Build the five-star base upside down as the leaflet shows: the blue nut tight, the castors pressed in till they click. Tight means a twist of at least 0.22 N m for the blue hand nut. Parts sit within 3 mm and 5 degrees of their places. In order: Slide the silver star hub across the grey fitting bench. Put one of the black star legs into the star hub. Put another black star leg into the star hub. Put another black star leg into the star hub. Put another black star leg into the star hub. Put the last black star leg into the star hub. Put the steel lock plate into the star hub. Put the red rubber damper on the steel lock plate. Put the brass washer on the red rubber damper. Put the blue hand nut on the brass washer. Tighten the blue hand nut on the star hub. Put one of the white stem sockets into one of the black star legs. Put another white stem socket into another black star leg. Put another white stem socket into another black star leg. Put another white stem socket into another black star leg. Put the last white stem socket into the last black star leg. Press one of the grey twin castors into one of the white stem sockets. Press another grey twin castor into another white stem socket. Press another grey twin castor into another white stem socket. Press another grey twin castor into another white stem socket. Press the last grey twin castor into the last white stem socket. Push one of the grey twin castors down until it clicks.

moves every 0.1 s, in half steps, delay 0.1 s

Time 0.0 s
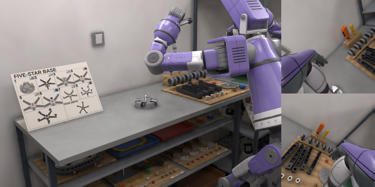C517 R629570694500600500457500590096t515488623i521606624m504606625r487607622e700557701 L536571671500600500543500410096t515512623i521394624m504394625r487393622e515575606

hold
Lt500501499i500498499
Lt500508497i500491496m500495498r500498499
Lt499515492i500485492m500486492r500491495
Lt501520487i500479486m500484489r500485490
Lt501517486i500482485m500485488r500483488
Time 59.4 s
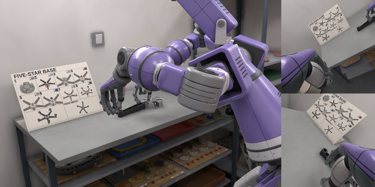C517 R498627618499600497407500538035t515521624i524572625m506572625r490540566e579551651 L479594497500600500575500434000t514459623i521449626m504450625r487449622e540555421

B472467545
B476472539
R497502501 B479476533
B482479528
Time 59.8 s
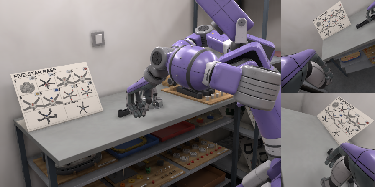C517 R504627611499600497403499525035t515521624i524572625m506572625r490540566e580551654 L501594489499600500583500444000t514459623i521449626m504450625r487449622e571555421

B486484521
B490489515
B495494508
hold
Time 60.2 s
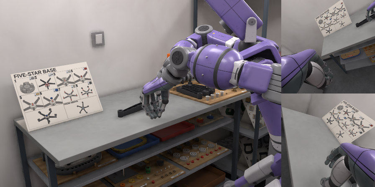C517 R508627609499600497402499519035t515521624i524572625m506572625r490540566e581551656 L512594486499600500586500450000t514459623i521449626m504450625r487449622e587555422

hold
hold
hold
hold
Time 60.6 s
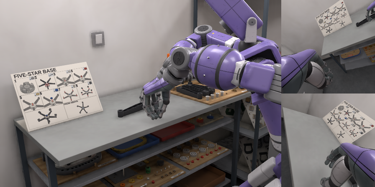C517 R507627608499600497402500518035t515521624i524572625m506572625r490540566e581551656 L512595486500600500587500450000t514459623i521449626m504450625r487449622e587555423

Re504512506
Re507542514
Re510562517 Le500500500
Re513568516
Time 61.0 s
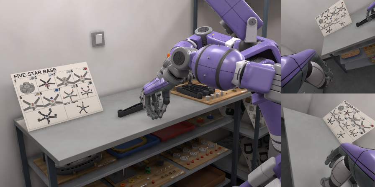C517 R507627608499600497402500518035t515521624i524572625m506572625r490540566e581555658 L512594486500600500587500450000t514459623i521449626m504450625r487449622e587555423

Re511566511
Re508564506
Re509564504
Re507564499
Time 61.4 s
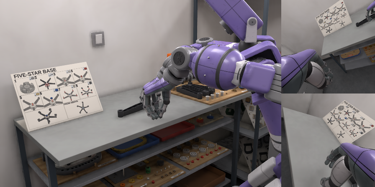C517 R507627608499600497402500518035t515521624i524572625m506572625r490540566e584568660 L512594486500600500587500450000t514459623i521449626m504450625r487449622e587555423

Re508564497
Re506564492
Re507566490
Re506566485
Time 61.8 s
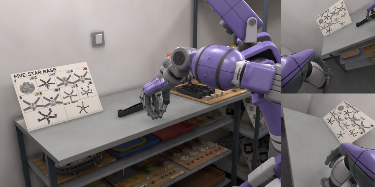C517 R507627608499600497402500518035t515521624i524572625m506572625r490540566e585582660 L512594486500600500587500450000t514459623i521449626m504450625r487449622e587555423

Re504566480
Re504566476
Re502568470
Re501566466
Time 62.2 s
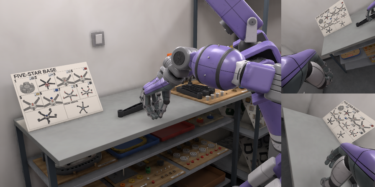C517 R507627608499600497402500518035t515521624i524572625m506572625r490540566e586596656 L512594486500600500587500450000t514459623i521449626m504450625r487449622e587555423

Re500568459
R500500500e500562459
R513500505502498501500
R528500510502494501500
